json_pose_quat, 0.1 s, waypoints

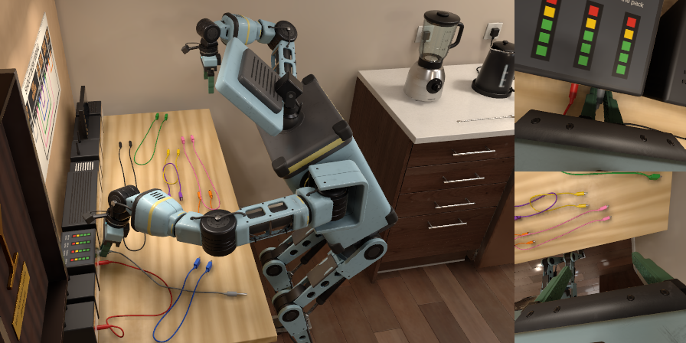R 313 -475 285, 0 0 -100, 0 -100 0, 110. L 724 118 47, 39 0 -92, 0 -100 0, 14. Base. Camera 568 1290 1184, -21 -78 -59, -97 22 5
{"right": {"position": [0.313, -0.475, 0.285], "rotation": [0.000, -1.000, 0.001, -0.001], "gripper": 0.110}, "left": {"position": [0.724, 0.118, 0.047], "rotation": [0.002, 0.980, 0.000, 0.199], "gripper": 0.014}, "base": [0.000, 0.000, 0.000]}

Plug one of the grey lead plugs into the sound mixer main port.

{"left": {"position": [0.723, 0.118, 0.047], "rotation": [0.001, 0.980, 0.001, 0.201], "gripper": 0.028}}
